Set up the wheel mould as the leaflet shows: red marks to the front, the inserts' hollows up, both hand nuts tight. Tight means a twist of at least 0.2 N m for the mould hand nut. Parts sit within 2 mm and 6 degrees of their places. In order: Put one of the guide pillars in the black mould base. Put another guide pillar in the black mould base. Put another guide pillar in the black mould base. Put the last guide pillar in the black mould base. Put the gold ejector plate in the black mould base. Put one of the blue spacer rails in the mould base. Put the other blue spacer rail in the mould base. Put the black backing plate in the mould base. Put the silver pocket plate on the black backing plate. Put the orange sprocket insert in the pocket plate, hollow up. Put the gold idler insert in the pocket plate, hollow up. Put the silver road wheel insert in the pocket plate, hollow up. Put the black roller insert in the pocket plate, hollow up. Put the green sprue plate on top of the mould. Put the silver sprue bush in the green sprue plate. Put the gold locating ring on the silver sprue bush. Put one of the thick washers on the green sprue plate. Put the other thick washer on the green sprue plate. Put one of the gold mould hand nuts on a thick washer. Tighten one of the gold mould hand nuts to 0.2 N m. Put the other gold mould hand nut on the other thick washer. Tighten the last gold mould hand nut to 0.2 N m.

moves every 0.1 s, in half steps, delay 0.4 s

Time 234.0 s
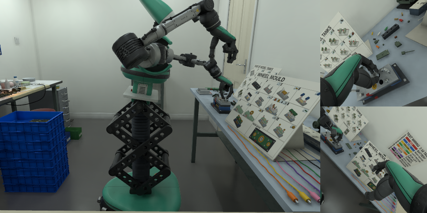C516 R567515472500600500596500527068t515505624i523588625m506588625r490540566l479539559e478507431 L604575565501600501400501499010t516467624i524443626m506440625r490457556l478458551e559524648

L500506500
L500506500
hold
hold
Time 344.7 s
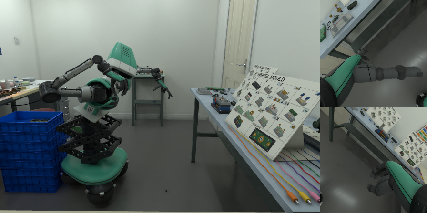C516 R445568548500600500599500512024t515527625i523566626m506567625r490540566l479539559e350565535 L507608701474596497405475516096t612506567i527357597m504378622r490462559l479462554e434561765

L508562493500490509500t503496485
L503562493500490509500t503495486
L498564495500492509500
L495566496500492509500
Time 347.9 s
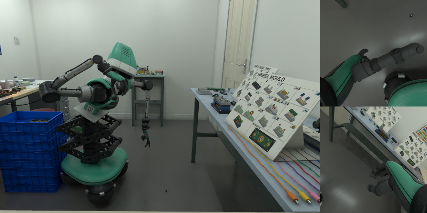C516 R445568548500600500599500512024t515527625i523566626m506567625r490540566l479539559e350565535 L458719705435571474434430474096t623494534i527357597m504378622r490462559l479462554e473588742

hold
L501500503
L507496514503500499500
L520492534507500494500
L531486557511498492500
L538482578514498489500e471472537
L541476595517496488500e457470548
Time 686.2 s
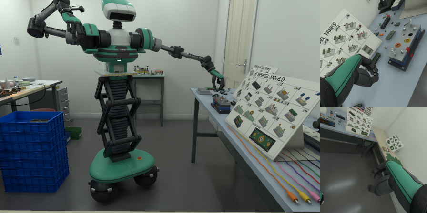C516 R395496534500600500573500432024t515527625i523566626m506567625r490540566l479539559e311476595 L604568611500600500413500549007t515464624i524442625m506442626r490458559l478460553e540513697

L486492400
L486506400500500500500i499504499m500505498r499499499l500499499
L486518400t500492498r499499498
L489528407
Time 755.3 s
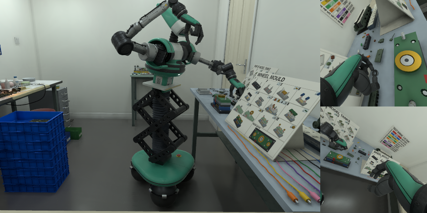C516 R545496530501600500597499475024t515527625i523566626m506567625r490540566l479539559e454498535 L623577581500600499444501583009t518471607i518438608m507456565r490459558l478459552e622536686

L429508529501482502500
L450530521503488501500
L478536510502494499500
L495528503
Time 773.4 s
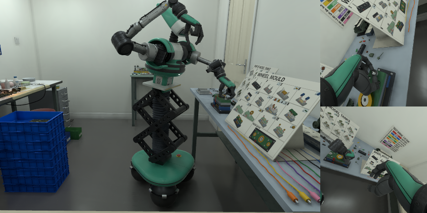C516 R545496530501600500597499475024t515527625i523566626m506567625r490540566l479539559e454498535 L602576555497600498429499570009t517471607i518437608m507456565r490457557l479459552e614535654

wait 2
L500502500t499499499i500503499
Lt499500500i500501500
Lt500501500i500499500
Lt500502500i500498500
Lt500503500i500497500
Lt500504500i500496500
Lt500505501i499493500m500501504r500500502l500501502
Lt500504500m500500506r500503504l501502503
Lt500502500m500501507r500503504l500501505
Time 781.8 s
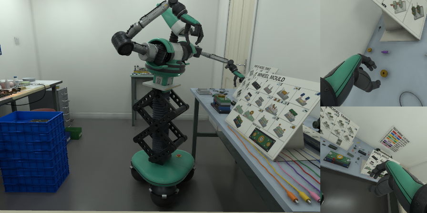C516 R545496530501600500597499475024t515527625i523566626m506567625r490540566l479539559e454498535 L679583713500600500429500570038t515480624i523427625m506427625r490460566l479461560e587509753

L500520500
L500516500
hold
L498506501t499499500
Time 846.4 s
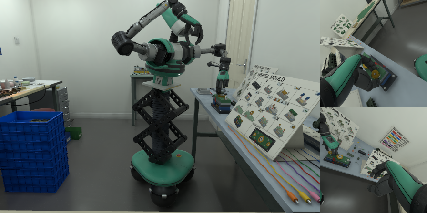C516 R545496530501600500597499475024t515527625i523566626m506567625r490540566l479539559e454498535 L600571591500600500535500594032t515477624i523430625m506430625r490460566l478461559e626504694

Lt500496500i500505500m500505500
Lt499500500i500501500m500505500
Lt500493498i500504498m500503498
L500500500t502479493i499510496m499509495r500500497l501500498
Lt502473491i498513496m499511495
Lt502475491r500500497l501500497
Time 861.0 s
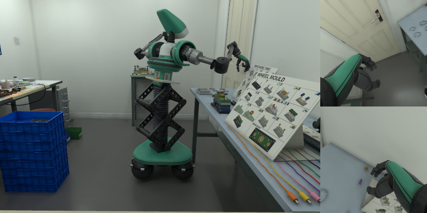C516 R679549693499600500598501482038t515520625i523573626m506574625r490540566l479539559e613532628 L542516823500600501404501473036t515479624i524428625m506427626r490460566l479461560e450517817

R571570483501536498500
R568568481501536498500
R563562482499534497500
R556552485498530499500
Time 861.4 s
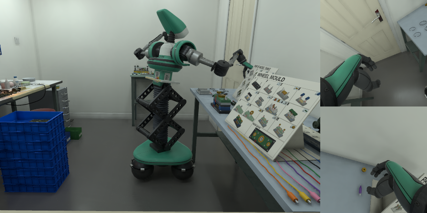C516 R693564690499600500590501456038t515520625i523573626m506574625r490540566l479539559e616537638 L541516823500600501404501473036t515479624i524428625m506427626r490460566l479461560e450517816

R542540488500524500500
R529528492501516498500
R515514495499508497500
hold
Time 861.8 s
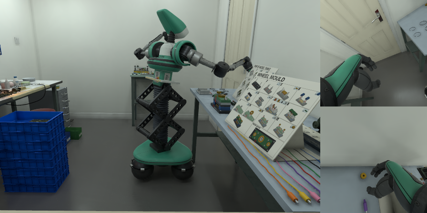C516 R707578686499600500577501436038t515520625i523573626m506574625r490540566l479539559e619539650 L542516823500600501404501473036t515479624i524428625m506427626r490460566l479461560e450517816

hold
hold
hold
hold
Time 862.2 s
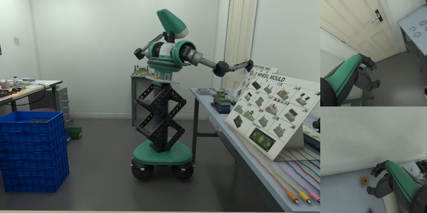C516 R710582685500600500572500430038t515520625i523573626m506574625r490540566l479539559e621539655 L542516823500600501404501473036t515479624i524428625m506427626r490460566l479461560e450517817

hold
R506512501
R512526503
R512536503
R508538502
R503532502501502498500
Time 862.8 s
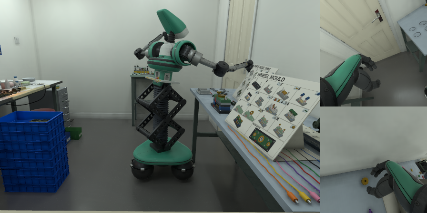C516 R711583685500600500572500430038t515520625i523573626m506574625r490540566l479539559e621539656 L541516823500600501404501473036t515479624i524428625m506427626r490460566l479461560e450517817

R501524498
R500518500500500500500
R500516500
hold
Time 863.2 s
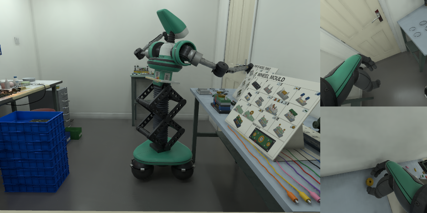C516 R713591685500600500571500430038t515520625i523573626m506574625r490540566l479539559e620541659 L542516823500600501404501473036t515479624i524428625m506427626r490460566l479461560e450517817

hold
hold
R500504500
hold
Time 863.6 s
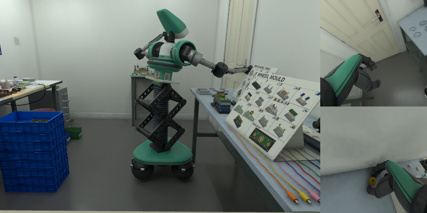C516 R713594685500600500571500430038t515520625i523573626m506574625r490540566l479539559e620541660 L541516823500600501404501473036t515479624i524428625m506427626r490460566l479461560e450517817

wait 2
R498500499
R498496499
Rt500500499
R500496500
Rt499500500
Rt500500501
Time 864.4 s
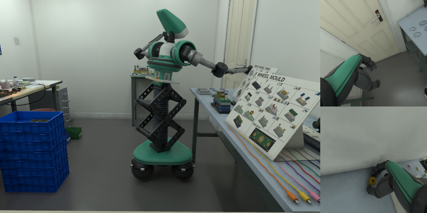C516 R713594685500600500571500430038t515520625i523573626m506574625r490540566l479539559e620542660 L541516823500600501404501473036t515479624i524428625m506427626r490460566l479461560e450517817

Rt500502501i500497500m500498501
Rt500505500i500495500m500496500
Rt500506500i500494500m500495500
Rt500506500i500494500m500494500
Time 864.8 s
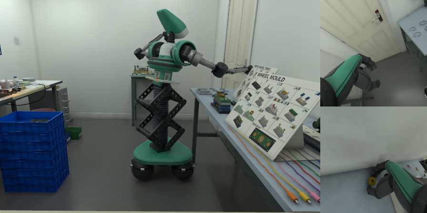C516 R713593685500600500571500430038t515520625i523573626m506574625r490540566l479539559e620541660 L541516823500600501404501473036t515479624i524428625m506427626r490460566l479461560e450517817

Rt500505500i500494500m500495500
Rt500505500i500494500m500495500
Rt500505500i500494500m500494500
Rt500502499i500498499m500499499
Rt501507498i500497499m500498499r500500499l500500499
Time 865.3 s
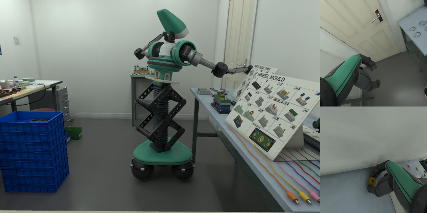C516 R713593685500600500571500430025t515527625i523566626m506568626r490540566l479539559e620541660 L541516823500600501404501473036t515479624i524428625m506427626r490460566l479461560e450517817

Rt501512496i499496498m500497498r500500497l500500497
Rt501513496i499494498m500495498
Ri499493498m500494498r500500497l501500497
Rt501511497r500500497l501501498
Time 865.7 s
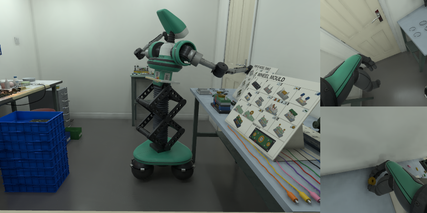C516 R713593685500600500571500430022t515527625i524563626m506565626r490540566l479539559e620541660 L541516823500600501404501473036t515479624i524428625m506427626r490460566l479461560e450517817

Rl501501498
Rr500500497l500500498
hold
Rr500501497l500500498
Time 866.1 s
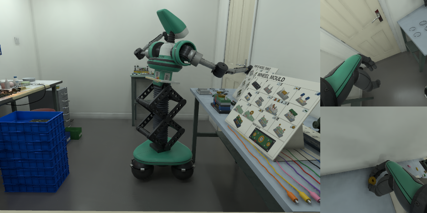C516 R713593685500600500571500430020t515529624i524563625m506565625r490540562l479539556e620541660 L542516823500600501404501473036t515479624i524428625m506427626r490460566l479461560e450517817

hold
R499498502
Rt502511497r500501498l500501499
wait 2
R500480500r499501499l500501499e504488493
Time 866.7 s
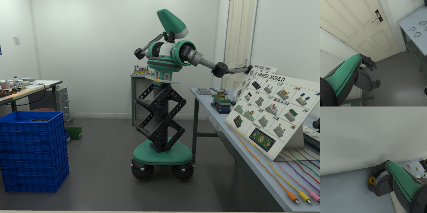C516 R713593685500600500571500430020t515529624i524563626m506565625r490541558l479540553e620541660 L542516823500600501404501473036t515479624i524428625m506427626r490460566l479461560e450517817

R500458500
R501438498
R499426497
R498410496500498500500
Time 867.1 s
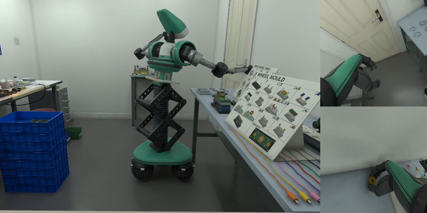C516 R713592685500600500571500430020t515529624i524563626m506565625r490542556l478541551e620541659 L542516823500600501404501473036t515479624i524428625m506427626r490460566l479461560e450517817

R496400495500496500500
R492396490500494500500
R486396484500488500500
R482396475500482500500e503466460
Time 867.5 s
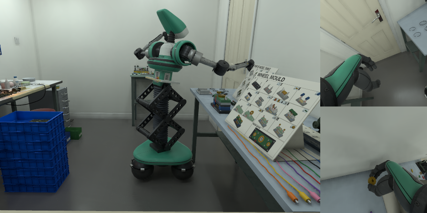C516 R713576685500600500572500430020t515529624i524563626m506565625r490542556l478542551e622536657 L542516823500600501404501473036t515479624i524428625m506427626r490460566l479461560e450517816

R480398471499480502500e500466458
R478400468499478502500e497468458
R476402467500474500500
R475402464500472500500
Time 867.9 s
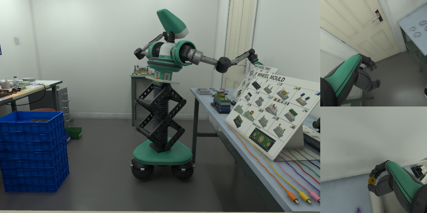C516 R710554682501600500577500437020t515529624i524563626m506565625r490542556l478542551e623530651 L542516823500600500404501473036t515479624i524428625m506427626r490460566l479461560e450517816

R474404463500472500500
R469412458500468500500
R467422454499466502500
R466442451499464502500
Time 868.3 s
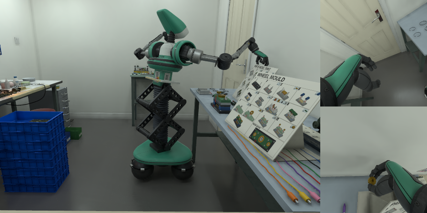C516 R705532675501600500588500452020t516529624i524563626m506565625r490542556l478542551e622523642 L542516823500600501404501473036t515479624i524428625m506427626r490460566l479461560e450517816

R466462451502464501500
R466486451502464501500
R466504451500464500500e455494428
R470512456500466500500
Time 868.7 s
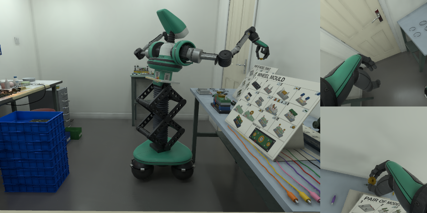C516 R699516666500600500597500475020t516529624i524563626m506565625r490542556l478542551e619518633 L541516823500600500404501473036t515479624i524428625m506427626r490460566l479461560e450517816

R472512462500472500500
R479510473500478500500
R485504482500484500500
R492502490
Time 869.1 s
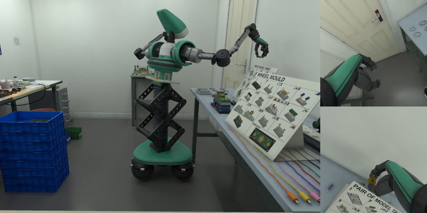C516 R692515655500600500600500502020t516529624i524563626m506565625r490542556l478542551e609517618 L542516823500600500404501473036t515479624i524428625m506427626r490460566l479461560e450517816

R498500496502498501500
hold
hold
B500500499
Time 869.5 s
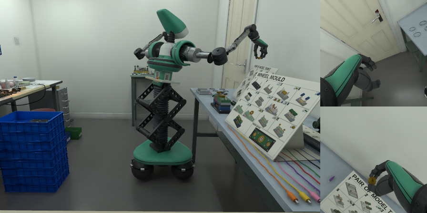C516 R688517651500600500599500514020t516529624i524563626m506565625r490542556l478542551e603514611 L541516823500600501404501473036t515479624i524428625m506427626r490460566l479461560e450517816

B501500489
B501500472
B502500456
B502499450
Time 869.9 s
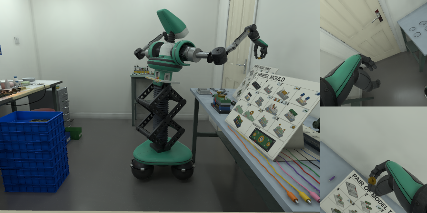C516 R688517651500600500599500514020t516529624i524563626m506565625r490542556l478542551e602514611 L542516823500600501404501473036t515479624i524428625m506427626r490460566l479461560e450517817

B502499453
B501500466
Ri498492498r500501500 B501500483
B501500484
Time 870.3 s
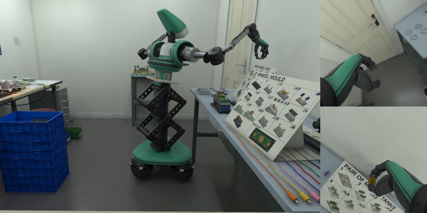C516 R681517632500600500600500503020t516529624i524563626m506565625r490542556l478542551e592514602 L555516819501600500401501485036t515479624i524428625m506427626r490460566l479461560e464517823

B501500470
B502500456
B502500451
B502500455
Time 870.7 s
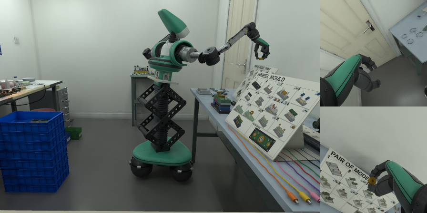C516 R676517619500600500600500495020t515529624i524563626m506564625r490543556l478542551e584514596 L564516816501600500400501492036t515479624i524428625m506427626r490460566l479461560e473517827

B501500469
B501500484
B501500483
B501500469
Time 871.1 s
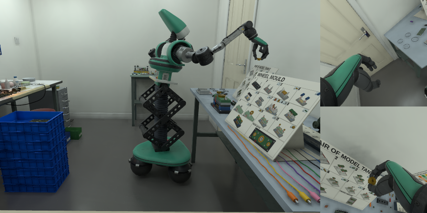C516 R663517598500600501598500482020t515529624i524563626m506564625r490543556l478542551e569514588 L580516808500600501400500506036t515479624i524428625m506427626r490460566l479461560e491517832

B502500455
B502500450
B502500456
B501500471
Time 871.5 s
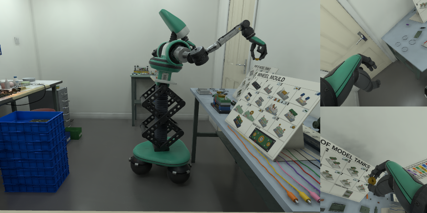C516 R656517589500600500597500475020t515529624i524563626m506564625r490543556l478542551e561514585 L587516804501600500401501513036t515479624i524428625m506427626r490460566l479461560e500517833

hold
hold
hold
hold
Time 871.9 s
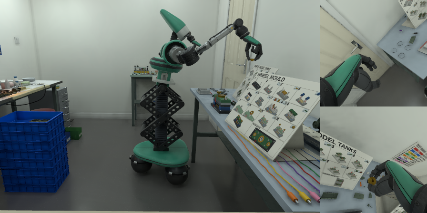C516 R641517572500600501593500463020t515529624i524563626m506564625r490543556l478542551e547514580 L599516794501600500403500525036t515479624i524428625m506427626r490460566l479461560e516517834

hold
R490510496500494500500
R480522492500486500500
R468532487500478500500
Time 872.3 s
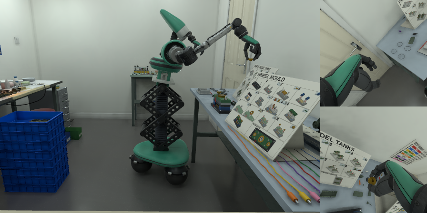C516 R640517572500600500593500463020t515529624i524563626m506564625r490543556l478542551e546514580 L599516794501600500403501525036t515479624i524428625m506427626r490460566l479461560e517517834

R460540483500472500500
R453546479500470500500
R451554475502468498500
R449558473502466498500t500511498
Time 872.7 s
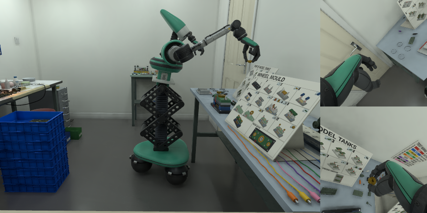C516 R637522570499600500596501472020t515529624i524563626m506564625r490543556l478542551e535505579 L599516794501600500403501525036t515479624i524428625m506427626r490460566l479461560e517517834

R449556473500464500500
R449556475500464500500
R449556475500466500500
R449556475500466500500
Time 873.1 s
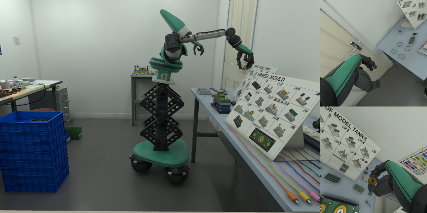C516 R626533566500600500600500496020t515529624i524563626m506564625r490543556l478542551e520494581 L599516794501600500403501525036t515479624i524428625m506427626r490460566l479461560e517517834

R451556477500464500500t502512497
R451556477500464500500
R451556477498466500500
R457556479498470500500
